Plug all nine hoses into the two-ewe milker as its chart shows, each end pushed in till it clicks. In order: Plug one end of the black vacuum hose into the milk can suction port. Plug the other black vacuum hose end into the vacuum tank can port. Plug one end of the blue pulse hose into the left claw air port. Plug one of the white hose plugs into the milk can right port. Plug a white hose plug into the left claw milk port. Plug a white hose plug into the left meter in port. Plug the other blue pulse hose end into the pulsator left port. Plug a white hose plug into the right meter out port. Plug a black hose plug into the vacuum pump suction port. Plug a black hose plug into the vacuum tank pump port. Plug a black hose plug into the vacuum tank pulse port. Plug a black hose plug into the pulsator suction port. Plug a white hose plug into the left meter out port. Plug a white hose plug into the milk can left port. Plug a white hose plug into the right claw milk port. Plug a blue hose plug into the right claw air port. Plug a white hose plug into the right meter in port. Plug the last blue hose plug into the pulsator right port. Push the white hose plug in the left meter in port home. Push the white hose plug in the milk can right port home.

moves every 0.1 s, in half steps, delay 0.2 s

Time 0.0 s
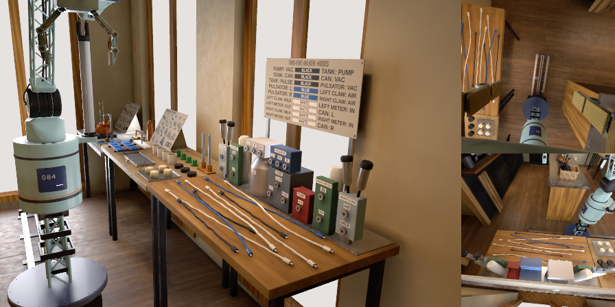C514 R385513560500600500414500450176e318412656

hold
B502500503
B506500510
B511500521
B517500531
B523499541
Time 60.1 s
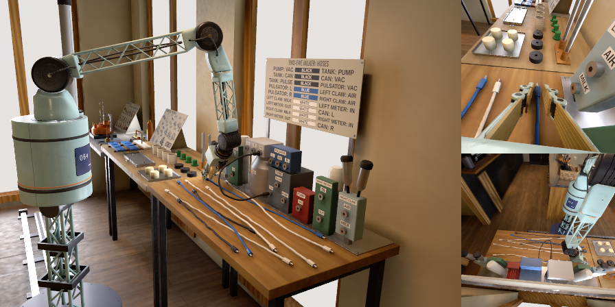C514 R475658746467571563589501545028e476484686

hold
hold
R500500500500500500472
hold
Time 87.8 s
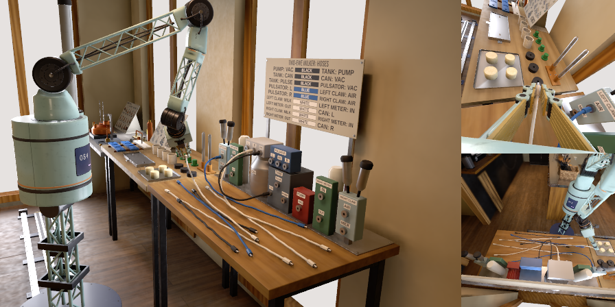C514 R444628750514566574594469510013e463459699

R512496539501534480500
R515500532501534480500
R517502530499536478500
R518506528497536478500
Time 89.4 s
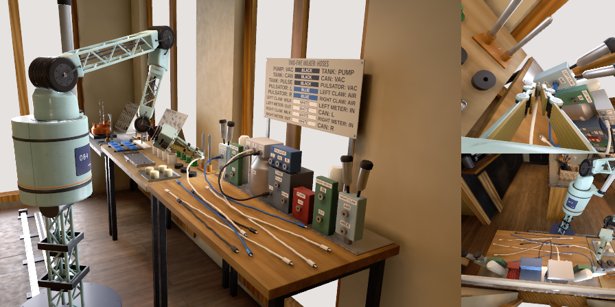C514 R461635760588548507544427447013e405481782

R536536474493524497500
R542540473496512499500
R541538476
R533532479
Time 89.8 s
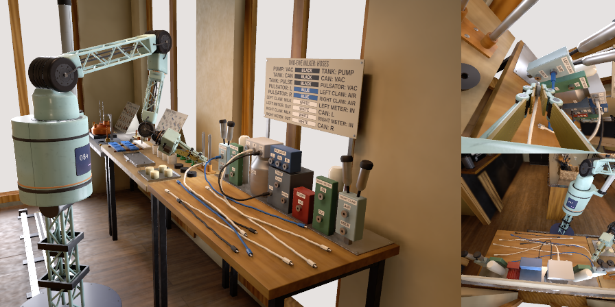C514 R468641754589545488532423445013e406488784

R526524486
R513514494
R504506497
hold
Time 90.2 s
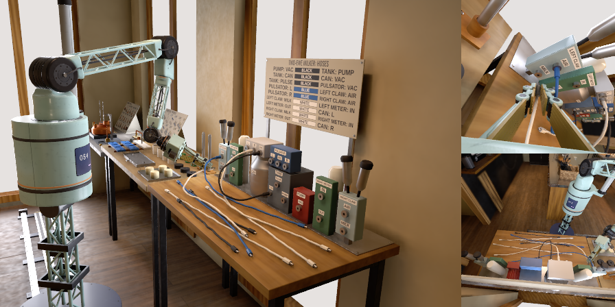C514 R474646750589545489532423445013e414493780

hold
hold
R516500514500502502500
R530502526
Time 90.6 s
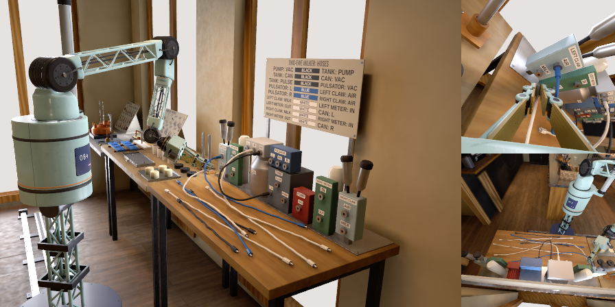C514 R474647750589545489532423445013e414493780

R530504522498504502500
R520502513
R513500508
R515500506
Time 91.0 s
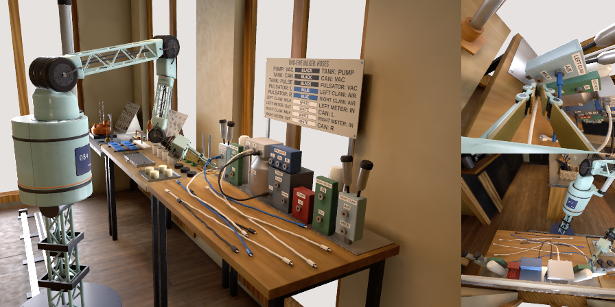C514 R480647754588546486532423445013e415492779

R517500507
R522500513
R524500514
R527500516
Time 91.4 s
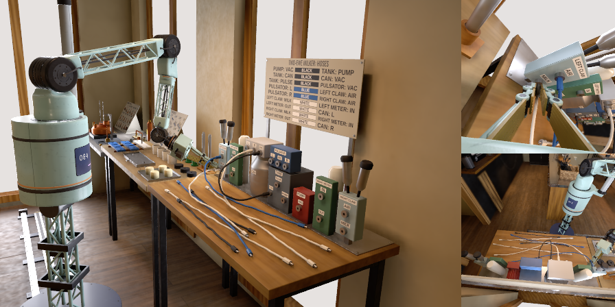C514 R482647755588546486532423445013e416491778

hold
hold
R509500507
R502500502
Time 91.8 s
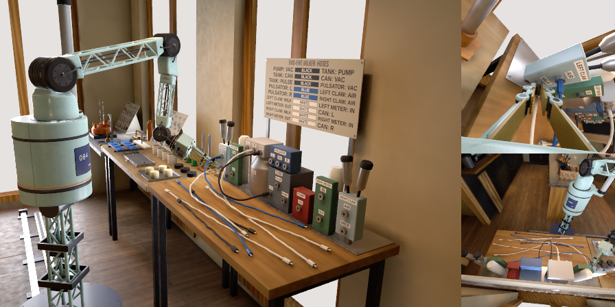C514 R483647756587547485532423445013e416490778

R500500500
R500500500
hold
hold
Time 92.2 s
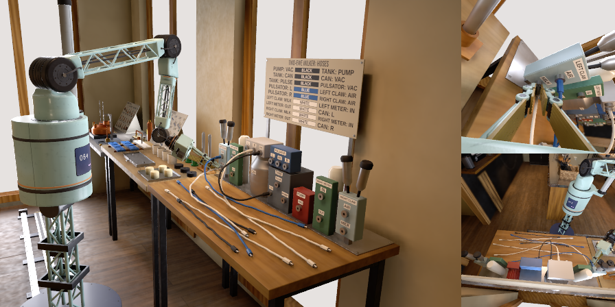C514 R483647756588546487532423445013e417491778

R500500500502498500514
hold
hold
hold
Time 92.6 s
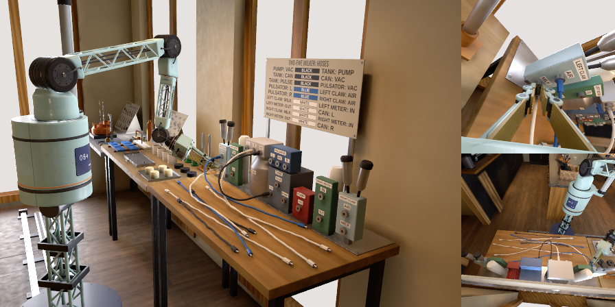C514 R483647756588546488532423444025e417491777

R486496498
R463488496
R441476487500502500500
R430464476502508502500
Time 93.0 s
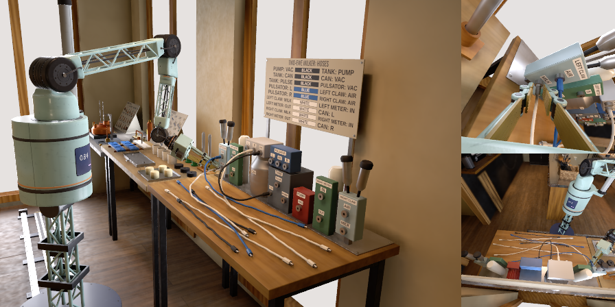C514 R479646755588546488533424444028e415490779

R427452463507516503500
R432444450509522507500
R442440436511528508500
R452438426511530508500
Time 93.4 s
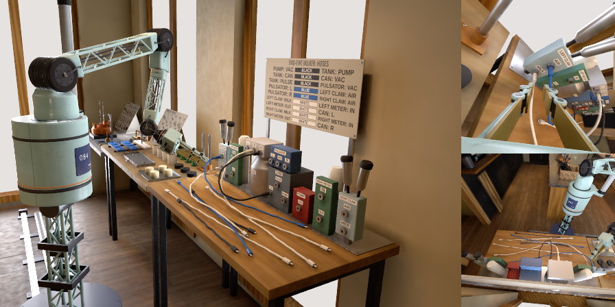C514 R464636748585549484530428438028e404479782

R463442419511532506500
R474448411511532506500
R483452405511532506500
R495454400511532506500
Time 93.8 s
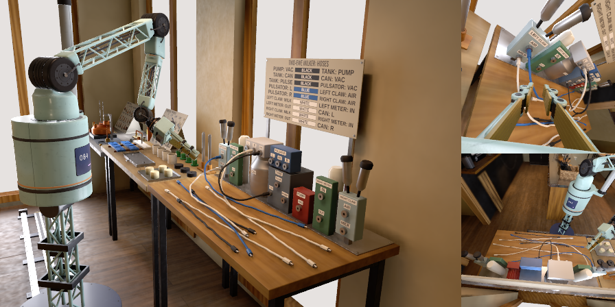C514 R455624731578556473519437425028e403461776

R505460398511530506500
R510466397511530506500
R516470396511530504500
R522472395511528504500
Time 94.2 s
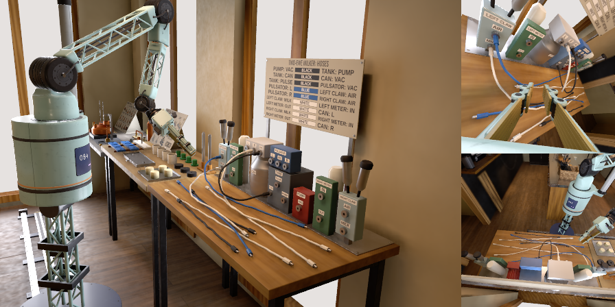C514 R455615709569563464506445416028e413446759

R527478397511526504500
R531482398510526502500
R535486399510526500500
R537490401512526500500
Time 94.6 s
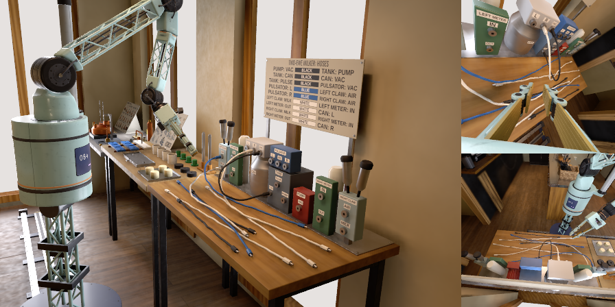C514 R461610686559568457490454412028e427436736

R542494403512524498500
R544498402510524498500
R546502404510522497500
R546502406512522496500
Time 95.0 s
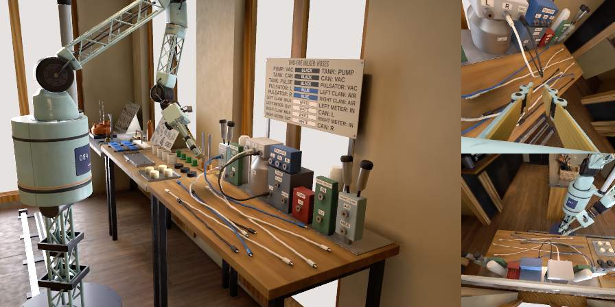C514 R470608664551573453473462411028e440430711

R550506407511522494500
R553512409509522495500
R553516411509522493500
R553520413509522493500
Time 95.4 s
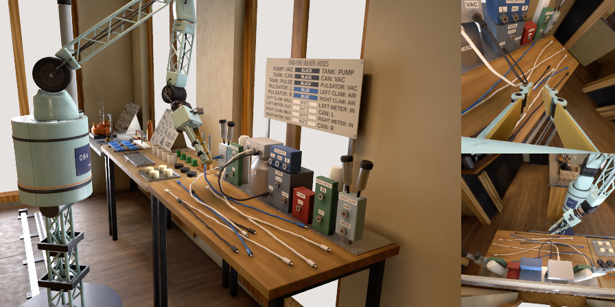C514 R481610644544575451457470415028e449429686

R556524415509522491500
R558528418509522491500
R559534420508524489500
R559538422506524487500
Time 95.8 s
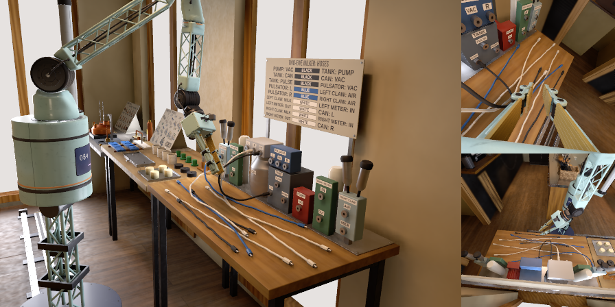C514 R493615624539577449441479422028e456433667

R561544426504522485500
R560550430504524485500
R561554436503524483500
R560558442501524482500
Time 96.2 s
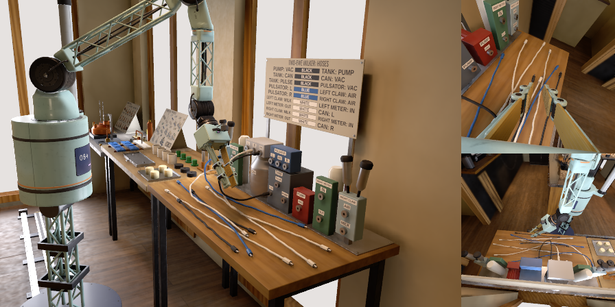C514 R506625607536576445425488435028e464444653

R551558452500522484500
R543552461498518486500
R532540473498514488500
R524528482498510490500
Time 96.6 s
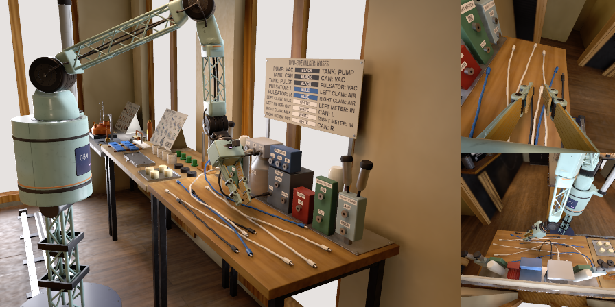C514 R518637595533573440414496449028e472459647

R513518492
R506508499497500496500
R500502502
hold
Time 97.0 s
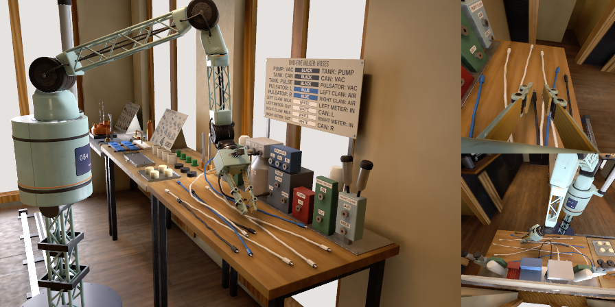C514 R521641592532571437411500454028e474465646

hold
hold
R504510485500500500496
R507522467500502500489
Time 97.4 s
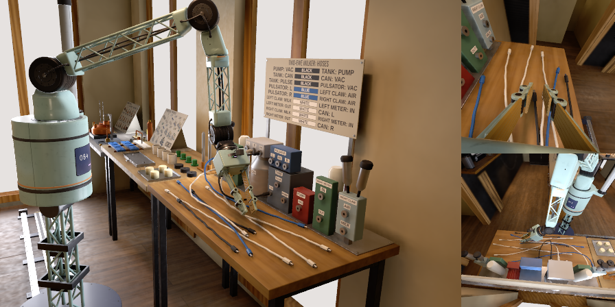C514 R521642593533570437411500454028e475465646

R511532454
R512532450500502500483
R510532448
R510534450502502498490
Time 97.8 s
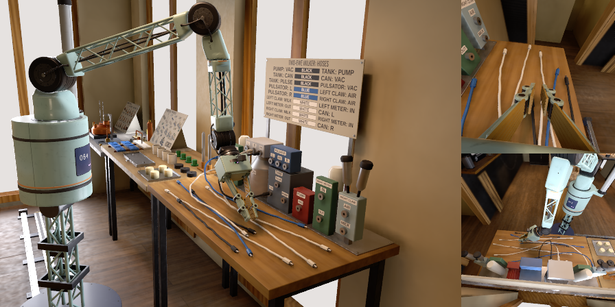C514 R523648584531570436411499455010e477472639

R506536463
R505534479
R501530492
R500524498
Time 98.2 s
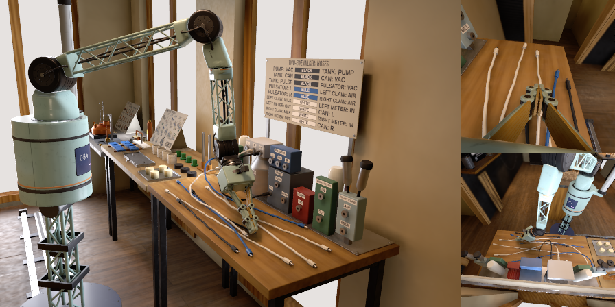C514 R525655575531571436410500456000e478479631

R491512495
R481502493500500500530
R485500494
hold
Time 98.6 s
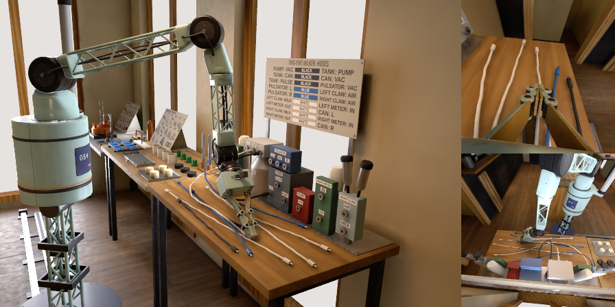C514 R523658574531570436410500456000e479482630

hold
hold
hold
R498504498
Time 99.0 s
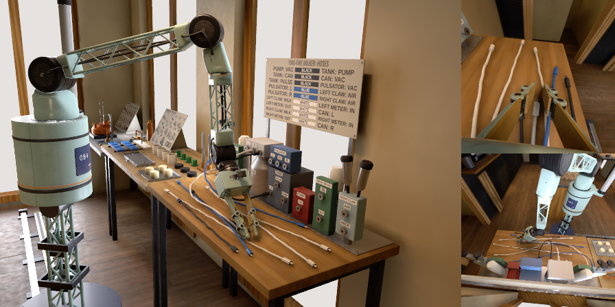C514 R522658574531570436410500456029e479482630

hold
hold
hold
R495504509500500500494
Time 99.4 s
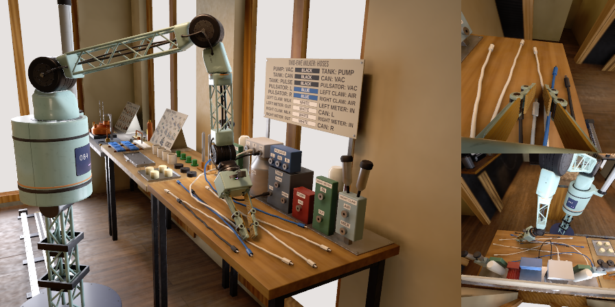C514 R522658574531570436410500456029e479482630

R493504519500498500500
R490502526
R488500526
R488500528
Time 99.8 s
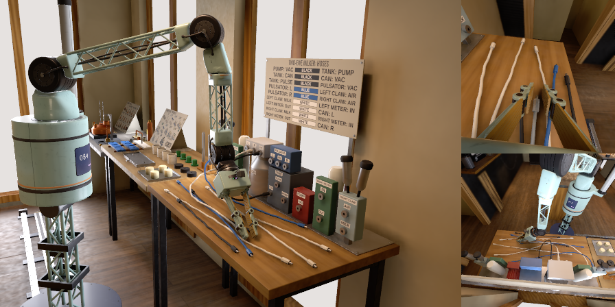C514 R521658577532570437411500455025e479482632

R488500526
R489500522
R491500518
R494500511
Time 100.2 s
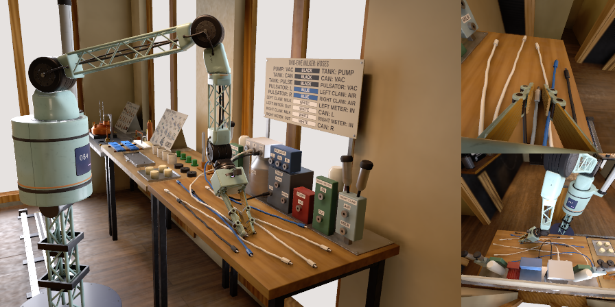C514 R518658583532570437411500455025e479481637

R499500504
hold
hold
hold
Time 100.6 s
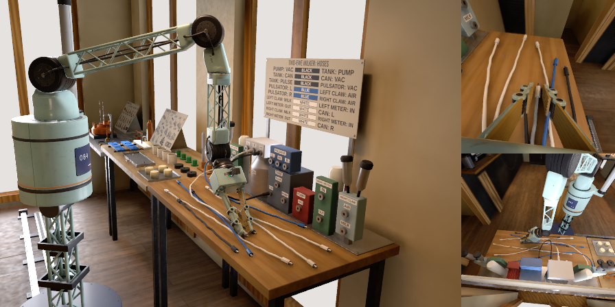C514 R518658584532570436411500455025e480481639

R500500500500500500475
hold
hold
hold
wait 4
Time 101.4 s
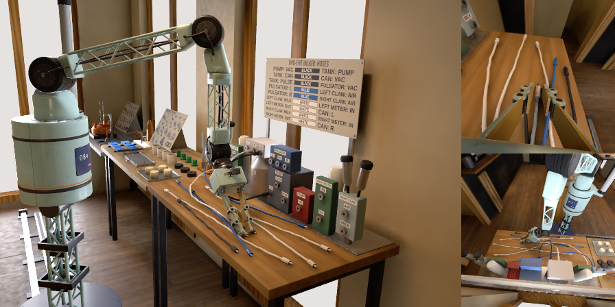C514 R518658584532570436410500455015e480481639

hold
hold
R497476509
R493450519
R491428536500496502500
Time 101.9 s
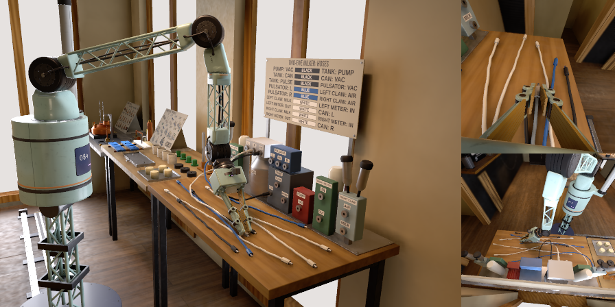C514 R517658584532570436410500455014e479480639

R495418549500490502500
R495414561500488502500
R496414565500488502500
R498416565498488502500
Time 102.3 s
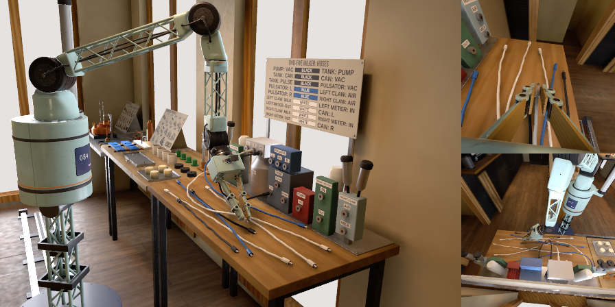C514 R516642593536571439413501450014e473462647

R496416565498488502500
R496414565500488500500
R498414565500486500500
R498414567500486502500
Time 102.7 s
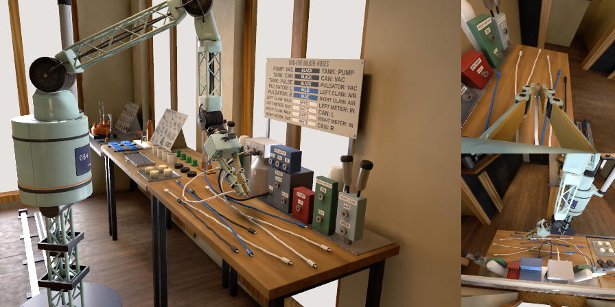C514 R515623608542570443419500441014e464444657

R496414565500488502500
R498414565500488502500
R498414567500486500500
R498414567500486500500
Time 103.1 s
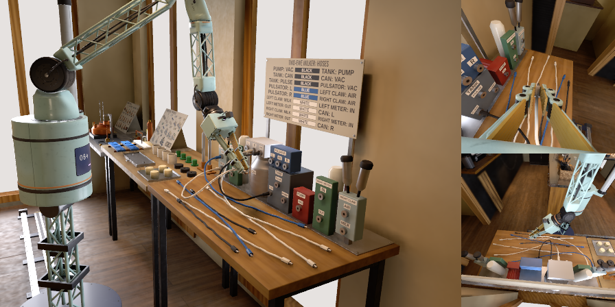C514 R514604622547570447426500433014e451426665

R496416567500486502500
R498416567500486502500
R497418569500484502500
R491424574502480502500
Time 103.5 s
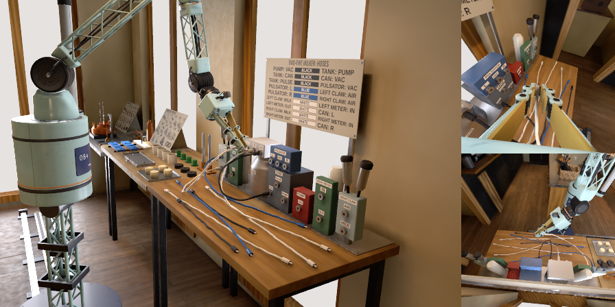C514 R514585637553570452433500425014e436410672

R484432583502476502500
R478448590505472503500
R472464595505468507500
R468480596505464509500
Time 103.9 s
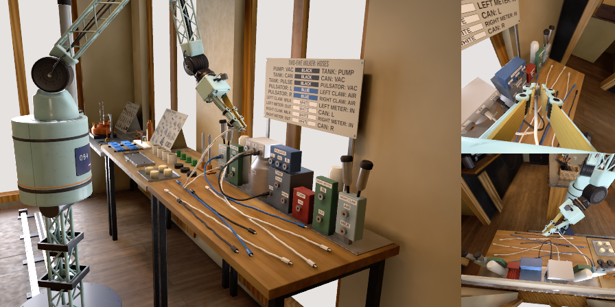C514 R511569654559571462446499416014e420397676

R466492594506464511500
R464498595506462511500
R464500595506462511500
R464500593506462511500
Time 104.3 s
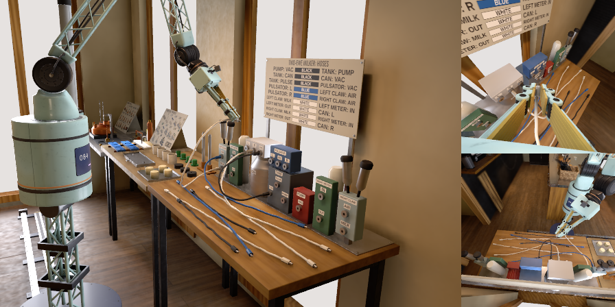C514 R504565675562575478469498405014e410391680

R464504593506462513500
R467522586506464511500
R473544573505468505500
R480574556504472499500
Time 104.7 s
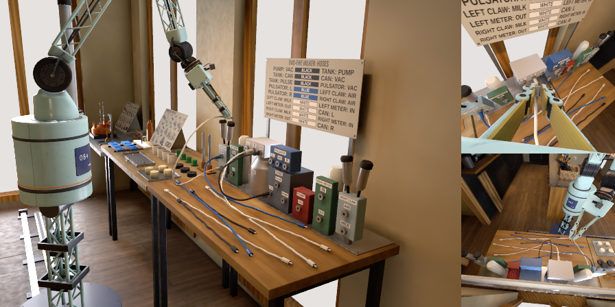C514 R495566695560580495495498400014e406389683

R484594541503474495500
R489600532505474493500
R488598530505472493500
R488594530505472491500
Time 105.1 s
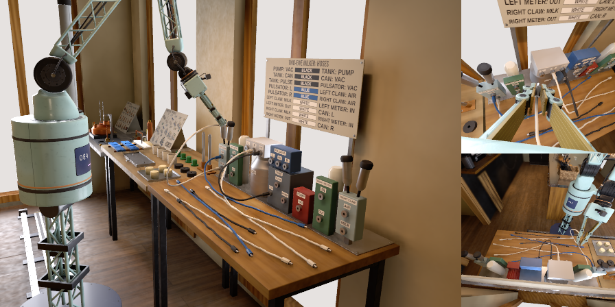C514 R491583706561579507515498401014e421402691

R488594530507472491500
R488594528507472491500
R488592526507472493500
R492586528507474493500
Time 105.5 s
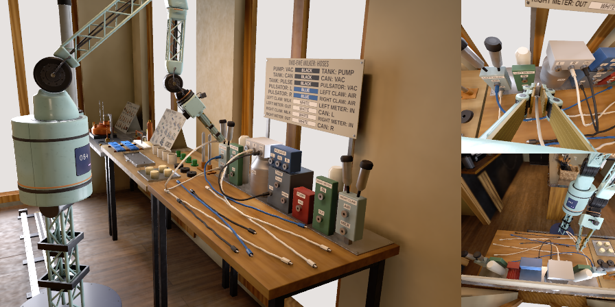C514 R489603712563575521534498406014e442425696

R502574528505478495500
R512556524506486497500
R517536518
R518516511
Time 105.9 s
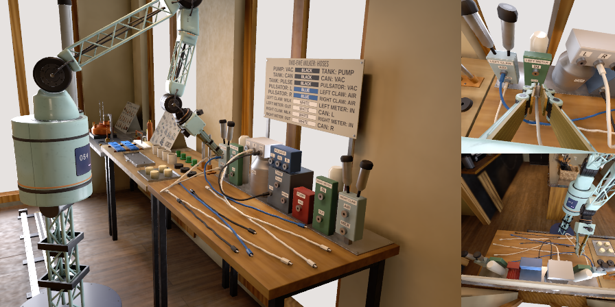C514 R488620718562571533549499413014e456445697

R511506506500498500500
hold
R500500500
hold
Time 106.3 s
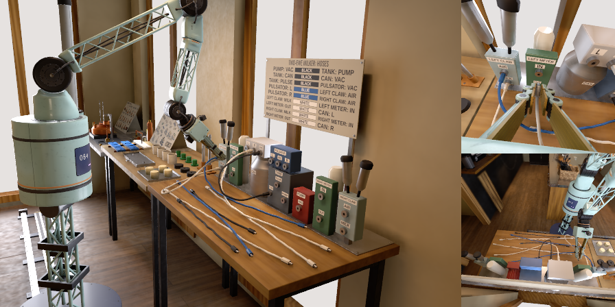C514 R491623721561570536550500414014e458447697

hold
hold
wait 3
R516496512500502502500
R530494524
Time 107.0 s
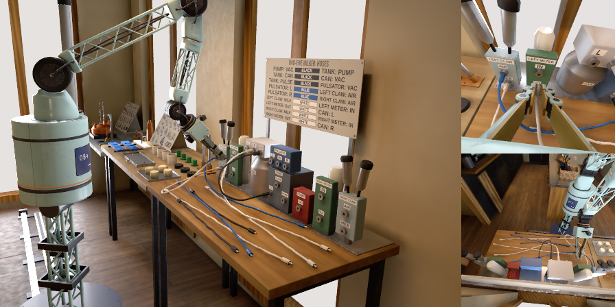C514 R491623721561570536551500414014e458447697

R528496522
R518500511
R513502508
R513502508
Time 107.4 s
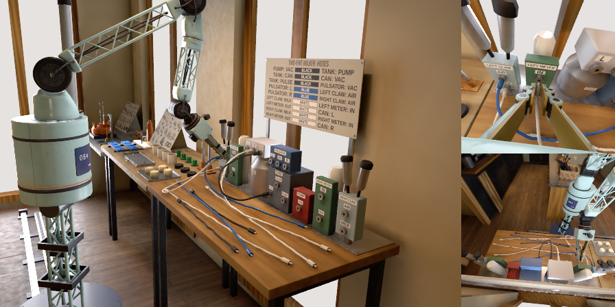C514 R496622724561571535550500413014e456445699

R516502510
R520498511500502498500
R523498515
R524498514
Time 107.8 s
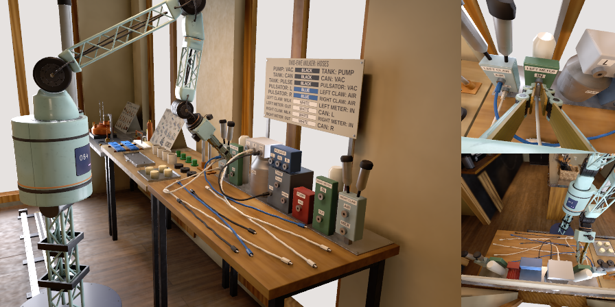C514 R499623726561571535550500413014e455445699

hold
hold
R507498503
R500498498
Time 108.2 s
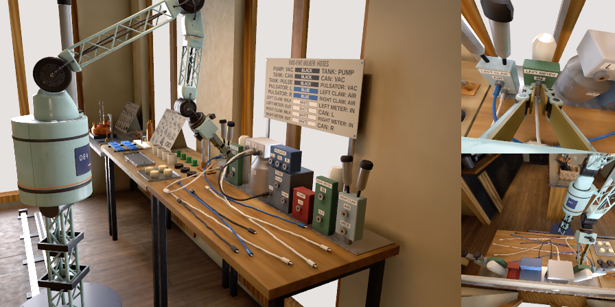C514 R501623727560573534549500413014e455444700

R495498497
hold
hold
R495498497500500500514
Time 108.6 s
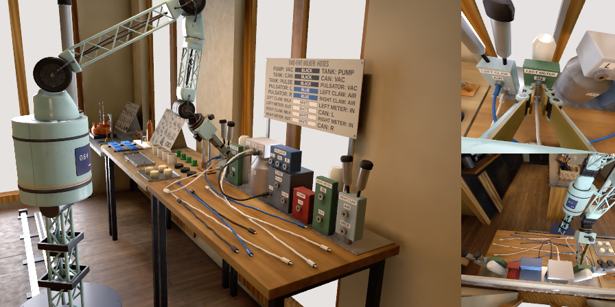C514 R501623727562571535549500413014e456446700

hold
hold
hold
hold
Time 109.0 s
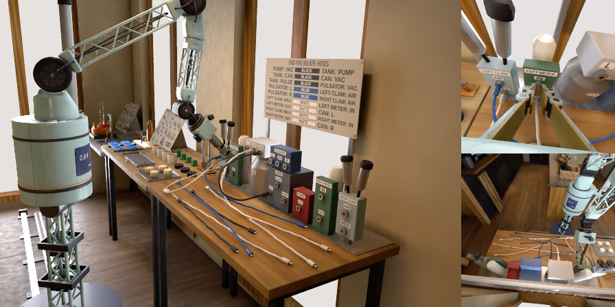C514 R500623727562570535549500413013e456446700

hold
hold
hold
R489494496
